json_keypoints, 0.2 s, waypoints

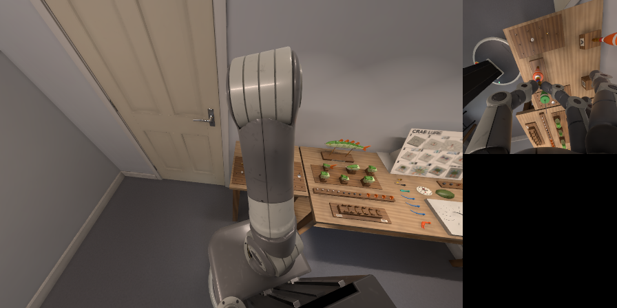R 484 -179 256, 2 -2 -100, 74 -67 3, 4, tips 0 -15 176, 30 101 173, 0 12 178, -30 100 173. Camera 13 135 871, 61 -18 -77, -29 -96 0
{"arm": {"points": [481.5, -177.3, 376.2, 475.0, -171.4, 255.9, 492.7, -187.2, 256.5], "thumb": [0.0, -14.8, 175.8], "index": [30.3, 101.1, 173.2], "middle": [0.0, 12.2, 178.0], "ring": [-30.3, 100.5, 173.5]}}

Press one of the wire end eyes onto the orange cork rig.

{"arm": {"points": [472.9, -185.8, 375.1, 468.6, -180.4, 254.9, 481.3, -195.8, 255.4], "thumb": [0.0, -11.0, 174.0], "index": [30.3, 100.7, 173.4], "middle": [0.0, 4.5, 175.0], "ring": [-30.3, 101.4, 173.6]}}
